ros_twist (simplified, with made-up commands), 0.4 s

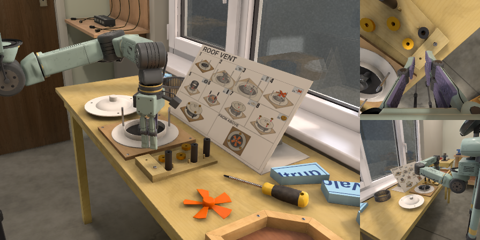R 541 -414 91, 0 0 -100, -75 -67 0, 20. Base. Camera 134 -1264 568, 46 79 -40, 86 -50 1

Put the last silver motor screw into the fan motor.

twist: {linear: {x: -0.035, y: -0.080, z: -0.079}, angular: {x: 0.00, y: 0.00, z: -0.80}}
gripper: {position: 0.020}
cmd_vel: {linear: {x: 0.000, y: 0.000}, angular: {z: 0.000}}
